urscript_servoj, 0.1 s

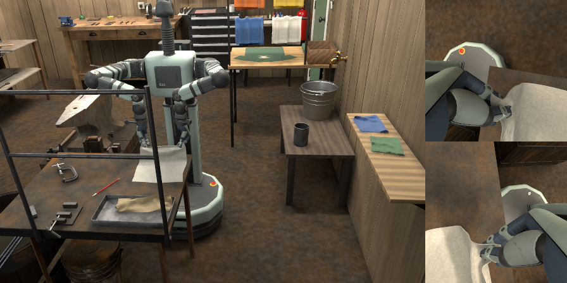R joints 99 27 66 124 68 6 153, 381 -103 804, 53 33 -78, -67 -41 -62, 0, tips 13 35 105, 18 41 105, 5 40 105, -11 39 102. L joints 99 24 66 124 68 6 157, 377 94 804, 54 -32 -78, 66 -41 63, 0, tips 13 -35 105, 18 -41 105, 2 -37 105, -11 -38 102. Torso joints 693. Base. Camera 2013 482 1724, -87 -12 -47, -11 99 -4
servoj([1.7256, 0.4639, 1.1577, 2.1668, 1.1880, 0.0967, 2.6754]) # right
rq_move(255) # right
set_thumb([0.013, 0.035, 0.105]) # right
set_index([0.018, 0.041, 0.105]) # right
set_middle([0.005, 0.040, 0.105]) # right
set_ring([-0.011, 0.039, 0.102]) # right
servoj([1.7329, 0.4125, 1.1519, 2.1720, 1.1885, 0.1071, 2.7343]) # left
rq_move(255) # left
set_thumb([0.013, -0.035, 0.105]) # left
set_index([0.018, -0.041, 0.105]) # left
set_middle([0.002, -0.037, 0.105]) # left
set_ring([-0.011, -0.038, 0.102]) # left
set_torso([0.693])
set_base([0.000, 0.000, 0.0000])

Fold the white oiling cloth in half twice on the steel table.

servoj([1.7715, 0.4546, 1.1762, 2.1049, 1.2082, 0.0026, 2.6316]) # right
set_thumb([0.017, 0.065, 0.090]) # right
set_index([0.015, 0.023, 0.097]) # right
set_middle([0.004, 0.032, 0.101]) # right
set_ring([-0.011, 0.040, 0.102]) # right
servoj([1.7778, 0.4150, 1.1721, 2.1151, 1.2023, 0.0137, 2.6832]) # left
set_thumb([0.016, -0.064, 0.090]) # left
set_index([0.015, -0.024, 0.097]) # left
set_middle([0.005, -0.029, 0.100]) # left
set_base([0.000, 0.000, -0.0001])
